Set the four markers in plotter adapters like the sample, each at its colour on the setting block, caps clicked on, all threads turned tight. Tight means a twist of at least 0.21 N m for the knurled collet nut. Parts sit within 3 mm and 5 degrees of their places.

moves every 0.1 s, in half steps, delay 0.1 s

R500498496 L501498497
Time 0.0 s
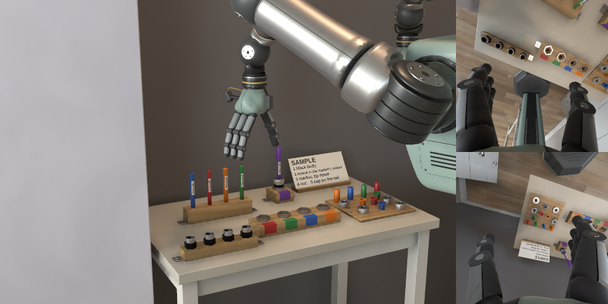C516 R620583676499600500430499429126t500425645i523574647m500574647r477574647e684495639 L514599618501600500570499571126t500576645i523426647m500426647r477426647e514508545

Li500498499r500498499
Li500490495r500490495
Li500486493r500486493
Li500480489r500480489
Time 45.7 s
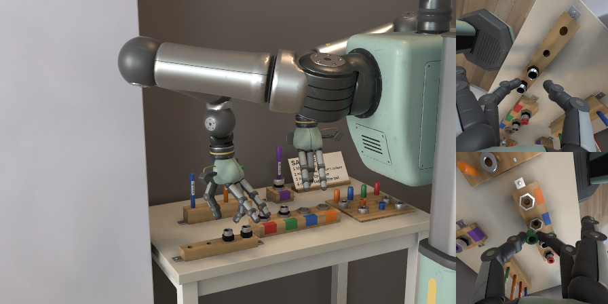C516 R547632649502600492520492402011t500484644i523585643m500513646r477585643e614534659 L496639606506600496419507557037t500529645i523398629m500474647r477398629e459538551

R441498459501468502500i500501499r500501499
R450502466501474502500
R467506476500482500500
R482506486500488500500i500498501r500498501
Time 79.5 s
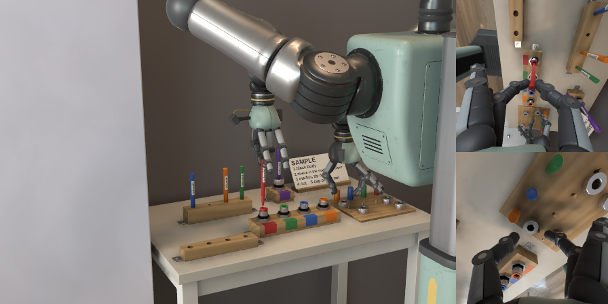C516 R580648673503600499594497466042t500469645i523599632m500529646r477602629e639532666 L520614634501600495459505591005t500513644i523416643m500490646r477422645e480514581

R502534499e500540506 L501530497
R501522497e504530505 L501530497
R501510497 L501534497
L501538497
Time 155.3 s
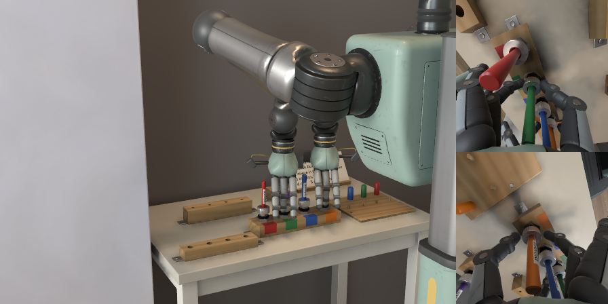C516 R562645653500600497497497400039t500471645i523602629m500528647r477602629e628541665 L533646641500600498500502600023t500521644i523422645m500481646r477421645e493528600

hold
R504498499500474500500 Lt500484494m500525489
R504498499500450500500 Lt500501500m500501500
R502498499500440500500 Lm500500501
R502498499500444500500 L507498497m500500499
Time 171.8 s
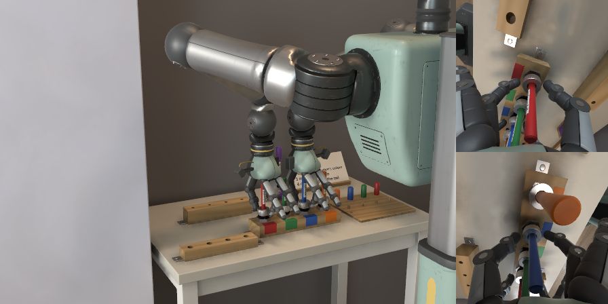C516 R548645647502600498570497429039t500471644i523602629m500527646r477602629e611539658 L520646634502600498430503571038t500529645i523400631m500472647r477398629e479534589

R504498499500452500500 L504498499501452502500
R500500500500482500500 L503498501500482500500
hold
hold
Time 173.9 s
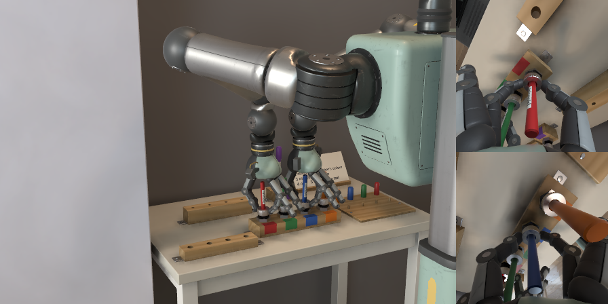C516 R548645646502600499587497451024t500477644i523596634m500519646r477597634e610536657 L520645634502600498413503549024t500522644i523408638m500481646r477405636e477536588

R504498499501580502500i500493505r500493505 L501498497500580500500t500482494i500507504m500526489r500507505
R504498499501598502500r500493504 L501498497500598500500t500484494m500524490r500504503e518478514
R504498499500594500500r500493504 L501498497500596500500i500504502
R504498499500568500500i500496502r500493504 L502498499500568500500t500480493i500504502m500530486
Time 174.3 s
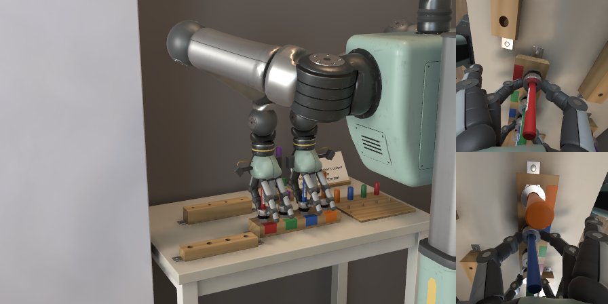C516 R548645646501600498545498411024t500477644i523589640m500519646r477588640e612539659 L520645634501600497455503589025t500523644i523415642m500480646r477412641e479533589

R504498499500536500500i500496503r500493504 L504498499500536500500t500477491i500504502m500534483r500499499
R504498499500524500500i500495503r500493504 L501496497501524502500t500474489m500538479
R501498497500522500500 L501496497501520502500t500472487i500503501m500541476
Ri500501499r500496502 L501496497500512500500t500469485m500545472
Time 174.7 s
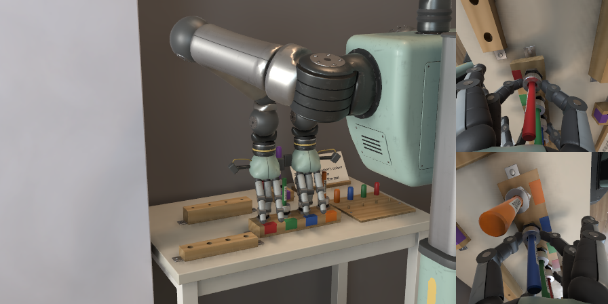C516 R548645647501600497518497402024t500477644i523585643m500519646r477581644e614543660 L520646634500600497482503598024t500522644i523419644m500481646r477415643e481531590

R503498497500506500500i500500499 Li500502501
Li500502501m500544472
Ri500497501
Ri500495502 L501496497500504500500
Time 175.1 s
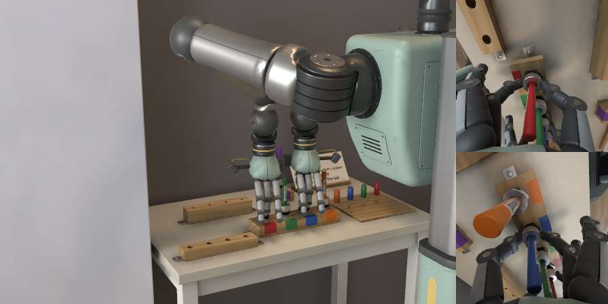C516 R548645647501600497515497401024t500477644i523583642m500519646r477578645e614543660 L520646634500600497485503599024t500522644i523422645m500481646r477416643e481531590

R502498499502510499500 L501496497500512500500
R501498497502520499500 L501496497500518500500
R503498497500524500500 L499496498500522500500
R504498499501522502500 L499496498500522500500
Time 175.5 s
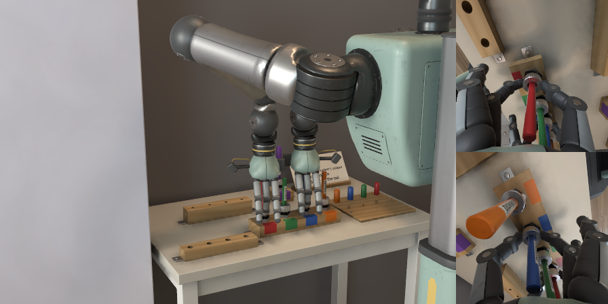C516 R548645646501600498507498400024t500477644i523579644m500519646r477578645e614544660 L520646634500600498493502600024t500522644i523422645m500481646r477416643e481531590

R504498499501514502500 L502496499500514500500
R501498497
hold
hold
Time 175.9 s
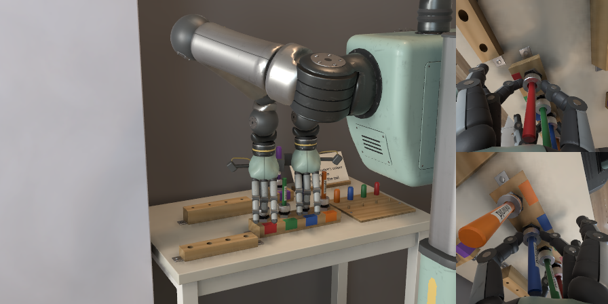C516 R549645646500600498499498400023t500478644i523579644m500519646r477578645e615545661 L520646634500600498500502600024t500522644i523422645m500481646r477416643e481530590

hold
hold
hold
hold
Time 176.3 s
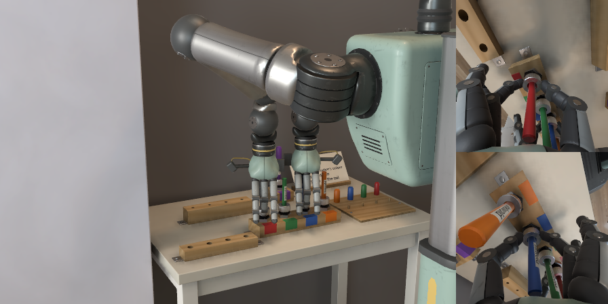C516 R549645646500600497499497400023t500478644i523579644m500519646r477578645e615545661 L520646634500600498500502600024t500522644i523422645m500481646r477416643e481530590

hold
R499498498500510500500 Lt500483494m500525489r500498499
R499498498500518500500 Lt500501500m500501500r500499500
R499498498500520500500 L502496499500504500500m500499500
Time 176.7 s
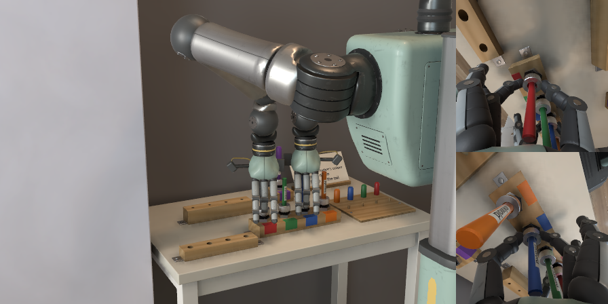C516 R549646646500600497494497400023t500478644i523579644m500519646r477578645e615545661 L520646634500600498500502600025t500522644i523422645m500480646r477416643e481530590

R499498498501520502500 Lt500501500
R496496500501514502500 Lr500501500
L499498498t500501500i500498499m500500499r500499500
Lt500505500i500494497m500495500r500497498
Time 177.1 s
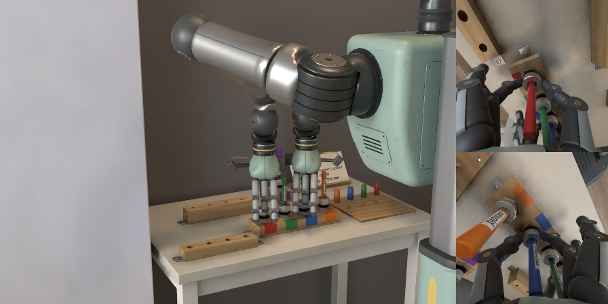C516 R549646646500600497483497401022t500478644i523579644m500518646r477578645e616546661 L521645635500600498502502600029t500525644i523422645m500478647r477416643e481530590

Lt500507500i500486492m500494500r500489493
Li500484491r500486490
Lt500502500i500485490m500498500r500487490
L499500498i500489491r500491493
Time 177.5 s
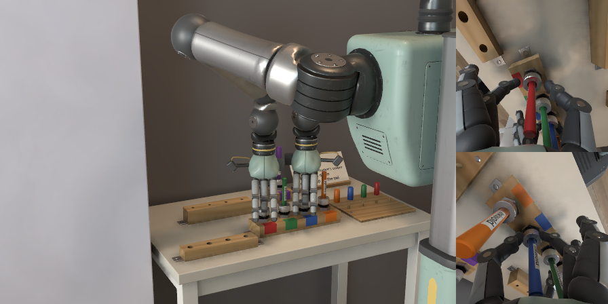C516 R549646646500600497483497401022t500478644i523579644m500518646r477578645e616546661 L520645634500600498502502600040t500530645i523407637m500472647r477405636e481530590

Li500495496r500493494
L499500498i500492493r500496496
Li500493494r500498498
Li500496496r500499499
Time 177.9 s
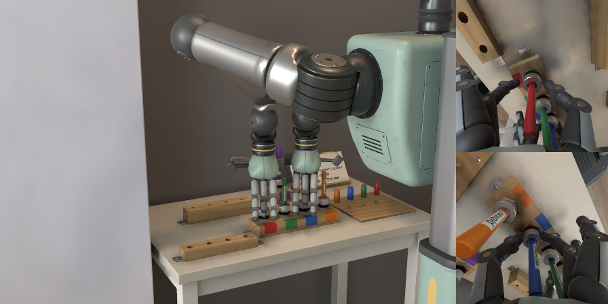C516 R549646646500600497483497401022t500478644i523579644m500518646r477578645e616546661 L520645634500600498502502600040t500530645i523400631m500472647r477399630e481530590

hold
Rt500516494m500475489e495492498 Lt500504500m500496500
R496496500503502501500t500501500m500499500e495484498 Lt500507500m500492500
Rt500499500m500500501e492486497 L501494497t500509500m500490500e508492505
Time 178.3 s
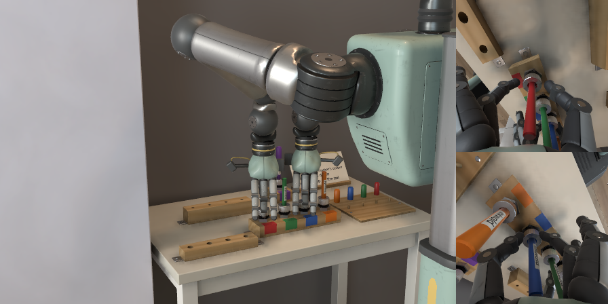C516 R549646646500600497483497402023t500478644i523579644m500519646r477578645e615546661 L520645634500600498502502600043t500531645i523398629m500471647r477397629e481530590

R496498500m500499500 L501482497m500493500e504484500
Rt500500499m500499499 L496460495501496502500
Rt500500499m500499499 L487436488500490500500
Rt500496500i500502499m500503499r500502499 L475418480498484501500
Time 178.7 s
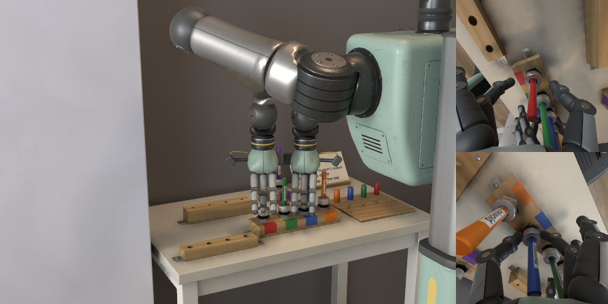C516 R549646646500600497482498402028t500475644i523579644m500521646r477578645e615544661 L519640634500600498500502600058t500539645i523397629m500463647r477398629e481526589

Rt500493500i500511494m500507499r500513493 L466410473498480501500
R500490500t500492501i500517490m500509500r500515491 L459410467500480500500
R502480499t500495501m500505501r500515491e499482498 L454414464498480501500
R504462499t500499501i500511493r500512491e504466499 L451416463498480501500e481460430
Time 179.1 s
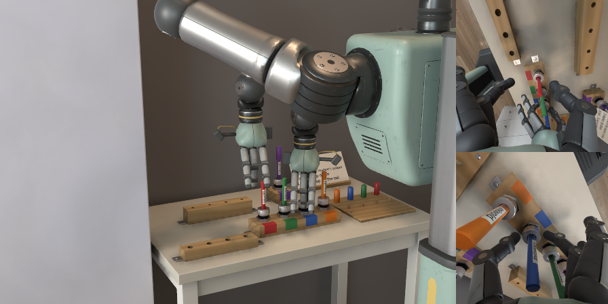C516 R548644647500600498482498402041t500469645i523591638m500528646r477590639e615543661 L511620627500600498485502599059t500539644i523397629m500462647r477398629e475517576

R506436500t500501500i500508494r500510492e511458500 L451416461497480499500
R508416505498500501500i500506495r500505496e516436496 L451416461497480499500
R514406509e523422493 L451416461498480501500
R525406520498500501500e537430496 L453422462498480501500e498472441
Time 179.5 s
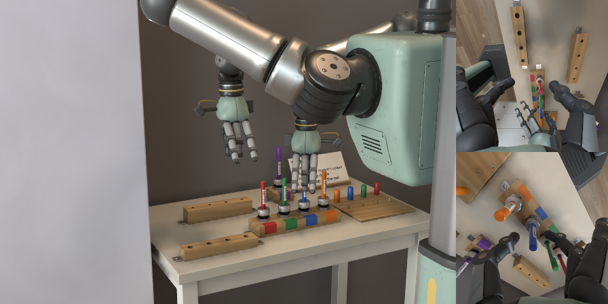C516 R549630647500600497482497402042t500469645i523601631m500529647r477599633e617533660 L499602619502600497470504595059t500539644i523397629m500462647r477398629e470509559

R539416530r500503497e546434497 L461434466498484501500e507466452
R555434541497500499500i500501499e557440497 L469448476499488503500e509474467
R568458553e565460503 L479464485499492503500
R575486561498500501500e571488511 L490480491498494501500
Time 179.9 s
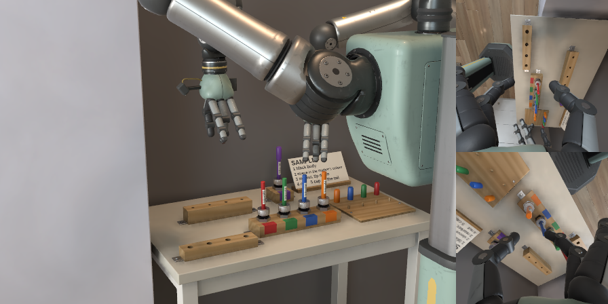C516 R559613655500600496483496402042t500469645i523602629m500529647r477602630e628517659 L491589613502600497460504591059t500539644i523397629m500462647r477398629e470503546

R577506565498500501500e568504514 L497490497
R575522561e559514514
R574532557497500499500e554520513
R574538557e550526513
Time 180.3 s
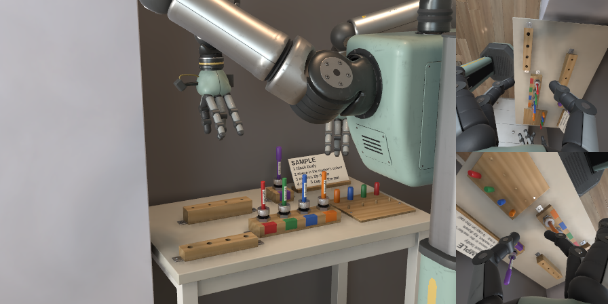C516 R575616669499600495483495402042t500469645i523602629m500529647r477603629e643517662 L489587612502600496458505591059t500539644i523397629m500462647r477398629e471503544

R571542556e550534513
R570544554500500500500
R570548554
R569550555500502500500
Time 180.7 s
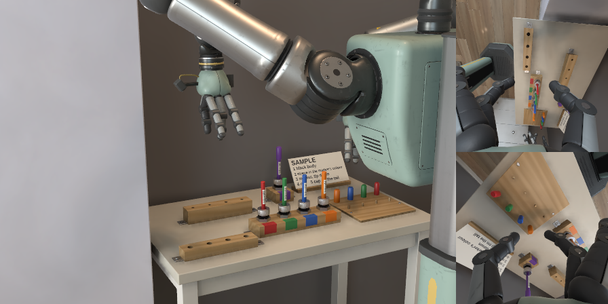C516 R590625681499600493483493402042t500469645i523602629m500529647r477603629e655523664 L489587612502600496458505591059t500539644i523397629m500462647r477398629e470503544

R568550553498500501500
R561546547
R552540540e519538505
R538530530e517534504
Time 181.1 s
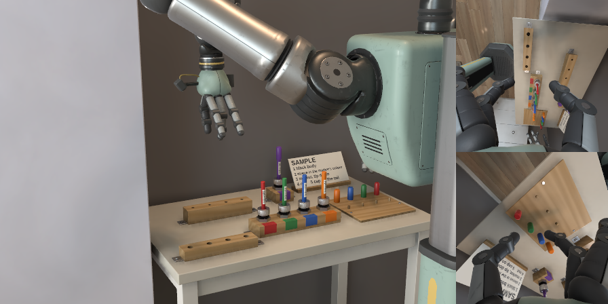C516 R604636693499600492483492402042t500469645i523602629m500529647r477603629e663530666 L490587612502600496458505591059t500539644i523397629m500462647r477398629e470503544

R530522521500502500500e505518502
R517510511e501510502
R505502502e496506501
hold
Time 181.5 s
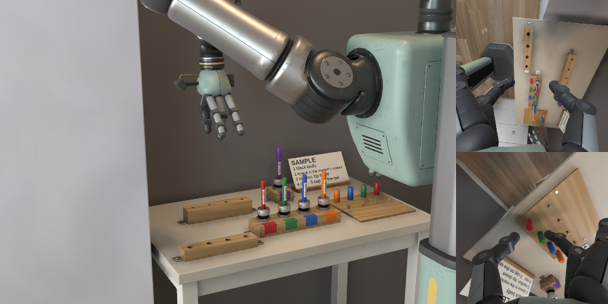C516 R609641697499600492482492402042t500469645i523602629m500529647r477603629e666535666 L490587612502600496458505591059t500539644i523397629m500462647r477398629e470503544

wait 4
R499498498
hold
hold
hold
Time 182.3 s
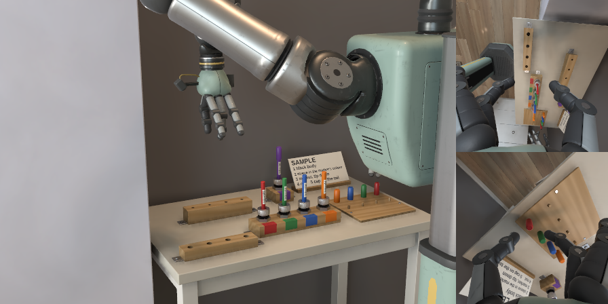C516 R609641697499600492482492402042t500469645i523602629m500529647r477603629e666535666 L490587612502600496458505591059t500539644i523397629m500462647r477398629e471503544

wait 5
R502512499t500503500m500497500
R502528499t500505500m500495500
R502540499m500495500
R501542502t500502500m500499500
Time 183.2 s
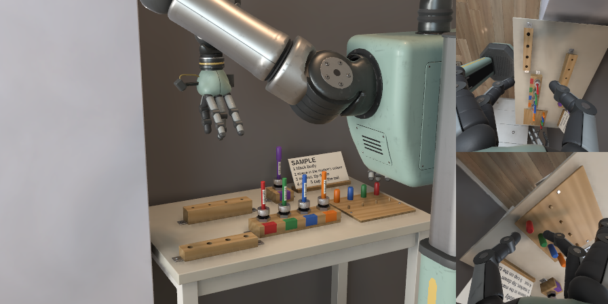C516 R609645697499600492482492402036t500472645i523602629m500526647r477603629e665537666 L490587612502600496458505591059t500539644i523397629m500462647r477398629e471503544

R502532499t500508498i500498502m500487496r500498502
R501522497t500501500i500501500m500498500r500500501
R502510499t500504499i500500501m500493498
Rt500499501i500500499m500504502
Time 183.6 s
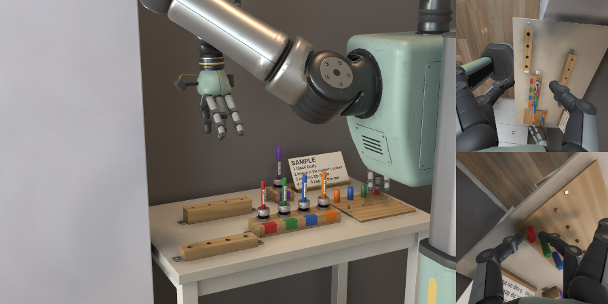C516 R609652697499600492482492402025t500476644i523603629m500519645r477603629e664541667 L490587612502600496458505591059t500539644i523397629m500462647r477398629e471503544

hold
Ri500501499r500501499
hold
Rm500501500
Rr500502498
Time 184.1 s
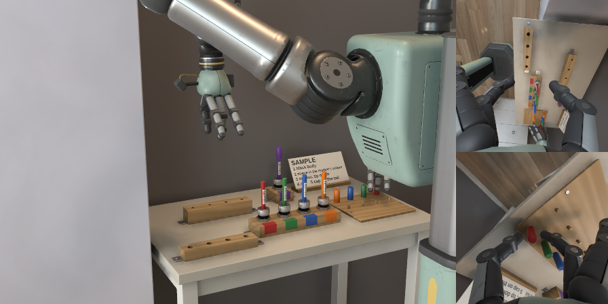C516 R609652698499600492482492402029t500475645i523603629m500522647r477601631e663542667 L490587612502600496458505591059t500539644i523397629m500462647r477398629e471503544

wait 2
Rt500504500m500496500
Rt500505500m500495500r500502498
Rt500505500m500495500
Rt500505500m500494500
Rt500505500m500494500r500502498
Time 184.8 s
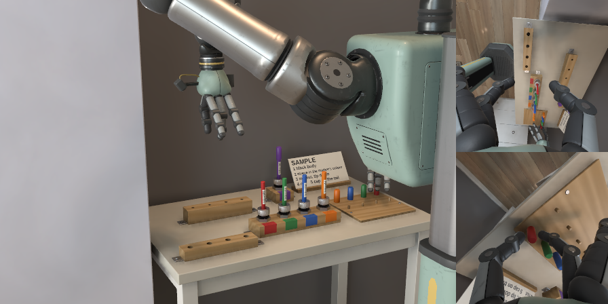C516 R609652698499600492482492402020t500480645i523603629m500518647r477601631e663541667 L490587612502600496458505591059t500539644i523397629m500462647r477398629e471503544

Rt500505500m500494500
Rt500505500m500494500
R501496497t500505498i500499501m500491496
R501480497t500517492i500495504m500473485r500499500
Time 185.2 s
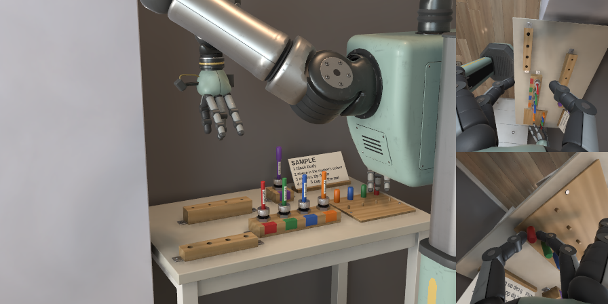C516 R609652698499600492482492402012t500483645i523603629m500513648r477600632e663541667 L490587612502600496458505591059t500539644i523397629m500462647r477398629e471503544

R496460495t500528484i500494505m500459471r500497503
R476444483t500531482i500494505m500457468r500494504
R455440466i500494505r500495504
R436444452i500494505r500494504e466470500
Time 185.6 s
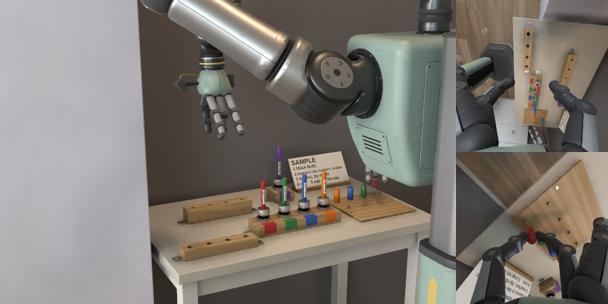C516 R606643695499600492482492402008t500485644i523597634m500511646r477594636e664538667 L490587612502600496458505591059t500539644i523397629m500462647r477398629e471503544

R424452444i500493505r500493504e453472501
R419460441i500493504r500495503
R419464441i500493504m500457468r500494504
R419466441i500493504r500493504
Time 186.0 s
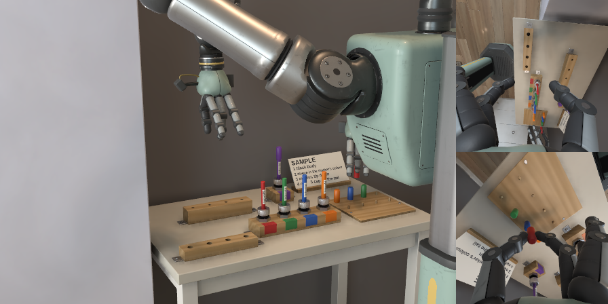C516 R589633683499600492482492402008t500485644i523588640m500512646r477588640e656532667 L489587612502600496458505591059t500539644i523397629m500462647r477398629e470503544

R419468439i500493504r500495503
R420470439500498500500
R418470438i500495502r500498501e427484488
R417470440e423482483
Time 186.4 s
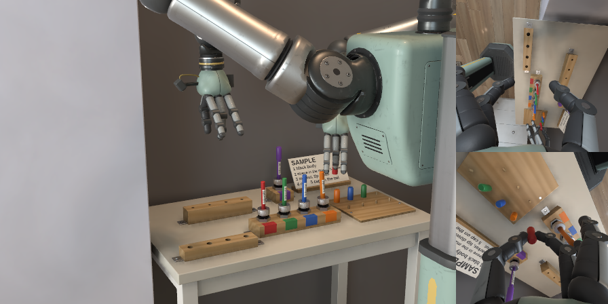C516 R570626670499600492483492402008t500485644i523581644m500512646r477583643e642530666 L489587612502600496458505591059t500539644i523397629m500462647r477398629e470503544

R417472440i500497501r500499500e424486480
R419474439e420476471
R421474441r500499500e420472465
R419472439r500497501
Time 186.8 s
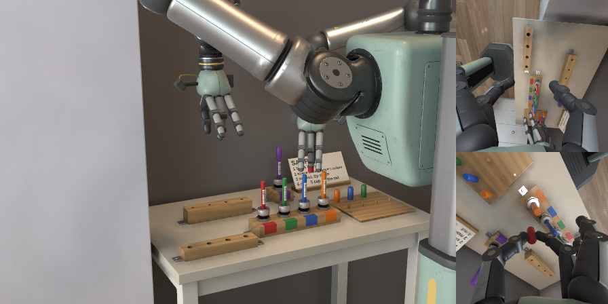C516 R552620657499600492483492402008t500485644i523578645m500511646r477581644e625525661 L489588612502600496458505591059t500539644i523397629m500462647r477398629e471503544

R419472439
R419474439
R422474442
R430476446501498502500 L504498499
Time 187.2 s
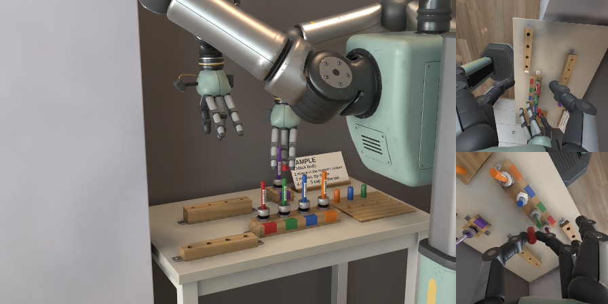C516 R533615643500600492483492402008t500485644i523578645m500511646r477578645e608522652 L489587612502600496458505591059t500539644i523397629m500462647r477398629e471503544

R441480454
R457486467
R475490480
R489494489
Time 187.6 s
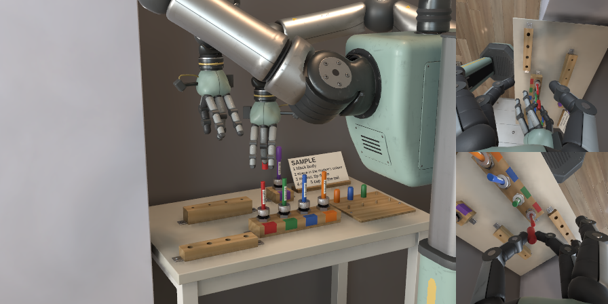C516 R521611635499600492484492402008t500486644i523578645m500511646r477578645e595522643 L489587612502600496458505591059t500539644i523397629m500462647r477398629e471503545

hold
hold
hold
hold
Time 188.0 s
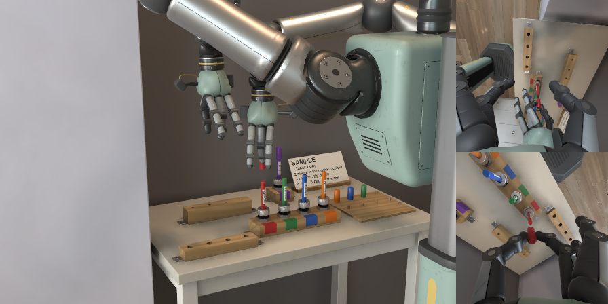C516 R520611634499600492484492402008t500486644i523578645m500511646r477578645e594522641 L489587612502600496458505591059t500539644i523397629m500462647r477398629e471503545

hold
R504498500
R506498500
hold
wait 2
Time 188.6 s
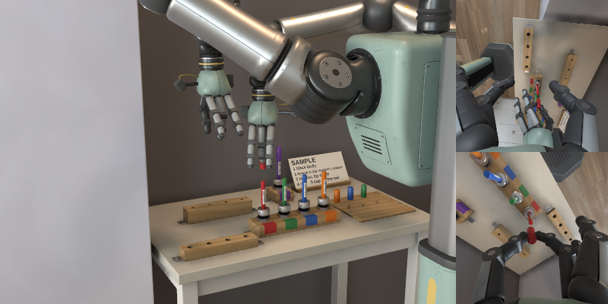C516 R520611634499600492484492402008t500486644i523578645m500511646r477578645e594522642 L489587612502600496458505591059t500539644i523397629m500462647r477398629e471503545

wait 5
R504516499499500498500
R503534497499500496500
R500538496
R501530497
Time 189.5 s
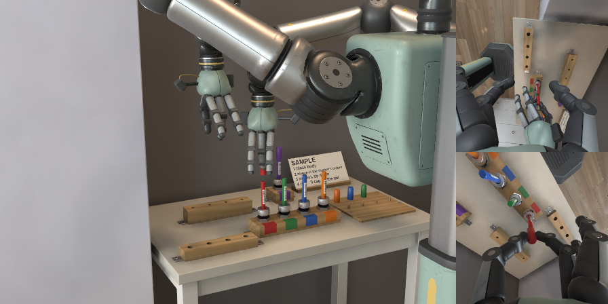C516 R520616634501600491484492402008t500486644i523578645m500511646r477578645e592524641 L489587612502600496458505591059t500539644i523397629m500462647r477398629e471503545

R504524499
R504518499
R504508499
hold
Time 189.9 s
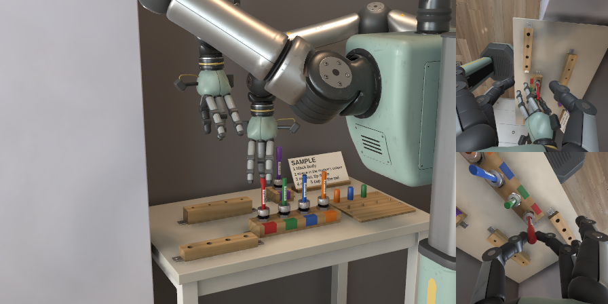C516 R520621634501600491483492402008t500486644i523578645m500511646r477578645e592528642 L489587612502600496458505591059t500539644i523397629m500462647r477398629e471503545

hold
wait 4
R504506499
R506516498
R506522498
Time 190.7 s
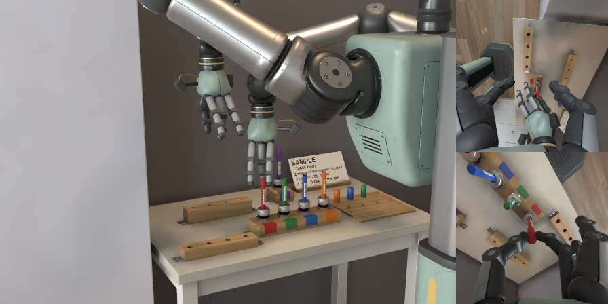C516 R520622634501600492483492402008t500486644i523578645m500511646r477578645e592528642 L489587612502600496458505591059t500539644i523397629m500462647r477398629e471503545

R504522500
R504530500e492514497
R504534500
R506532500
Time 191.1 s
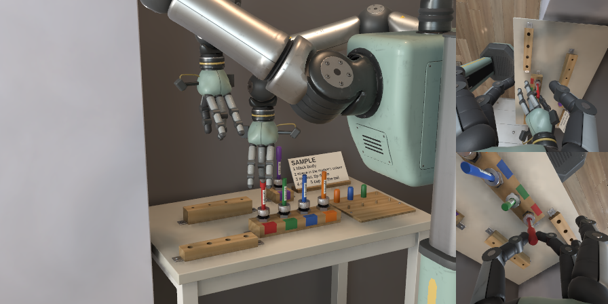C516 R520624634500600492483492402008t500488642i523578645m500513645r477578645e591529642 L490587612502600496458504591059t500539644i523397629m500462647r477398629e471503545

R506532498
hold
hold
R507516497
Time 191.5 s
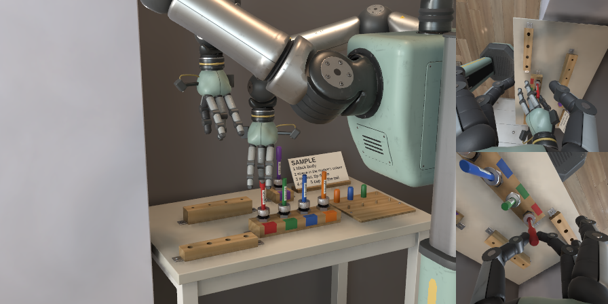C516 R520624634500600491483492402008t500489642i523578645m500514645r477578645e591529642 L490587612502600496458504591059t500539644i523397629m500462647r477398629e471503545

R507500497
R506490498
R504484499
R506484498
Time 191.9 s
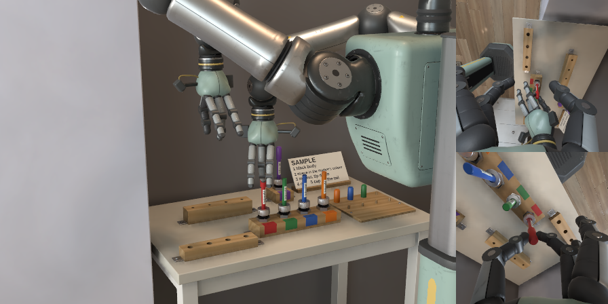C516 R520623634501600491483491402008t500487643i523578645m500513645r477578645e592529642 L489588612502600496458505591059t500539644i523397629m500462647r477398629e471503545

hold
R504496499
hold
hold
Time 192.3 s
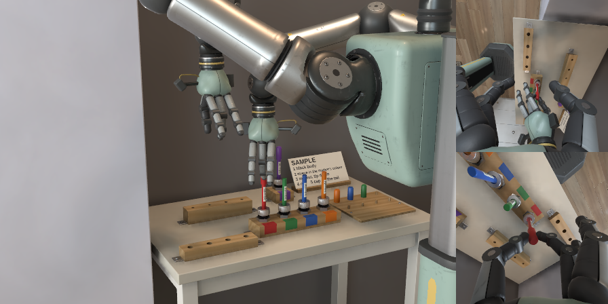C516 R521621633501600491483492402008t500487643i523578645m500513646r477578645e592527642 L489587612502600496458504591059t500539644i523397629m500462647r477398629e471503544

hold
hold
R503504501
R501510502
R501512502
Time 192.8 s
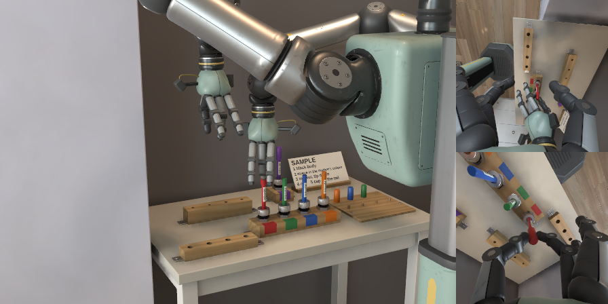C516 R520622634501600491483492402008t500487643i523578645m500513646r477578645e592528642 L489587612502600496458505591059t500539644i523397629m500462647r477398629e471503545

R503510501
hold
R504504499
hold
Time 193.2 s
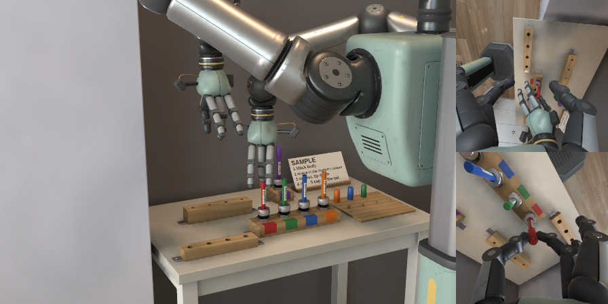C516 R520623634501600491483492402008t500487643i523578645m500513645r477578645e591529642 L489587612502600496458505591059t500539644i523397629m500462647r477398629e471503545

hold
Rt500515493m500475488
Rt500499500m500499500
Rm500500501
Rt500499500m500500499
Rm500499499
Rt500499500m500500499
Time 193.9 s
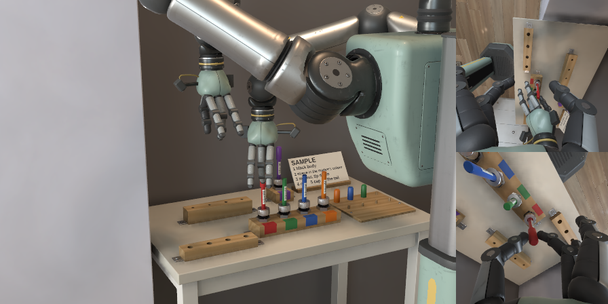C516 R520624634501600491483492402012t500486643i523578645m500516647r477578645e591529642 L489587612502600496458505591059t500539644i523397629m500462647r477398629e471503545

Rt500495500i500502499m500504500r500502499
R504496499t500491501i500512494m500507500r500512494
R502486499t500490502i500514492r500517490
R504472500t500494502i500514492m500504501r500516490
